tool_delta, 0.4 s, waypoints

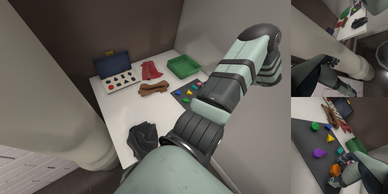R 377 530 421, -1 100 0, -68 -1 73, 46, tips 12 10 105, 20 68 105, 5 69 105, -9 34 55. L -386 385 -156, 0 100 1, -16 1 -99, 81, tips 13 10 103, 18 -89 104, 3 -90 105, -11 -90 102. Base. Head -46 54. Camera 550, 0 81 58, 100 0 0

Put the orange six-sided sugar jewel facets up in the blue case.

R501499503500500500501t500500500i500499500m500500500r500500500 L500500500500500500500 B500500500
